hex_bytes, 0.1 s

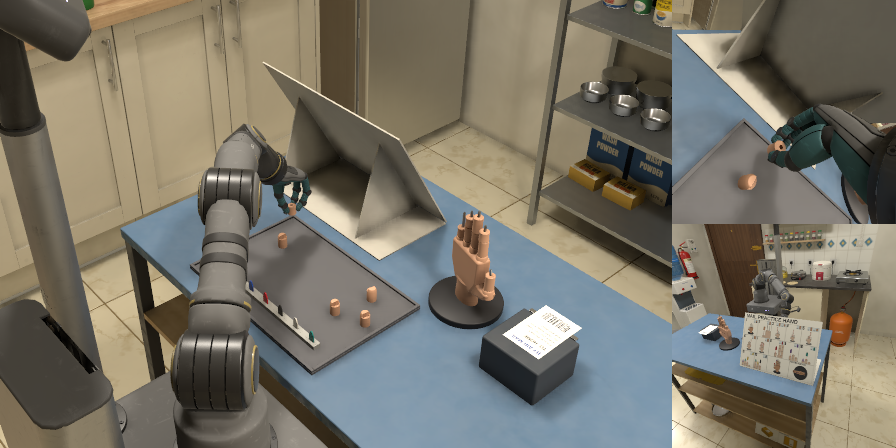R -93 1026 1447, 0 100 0, 77 0 64, 10, tips 12 27 105, 21 48 106, 5 50 105. Base. Camera 1111, 0 59 80, 100 0 0

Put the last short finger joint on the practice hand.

71180974B8057F8833FFF800800800800800800800800800800800800
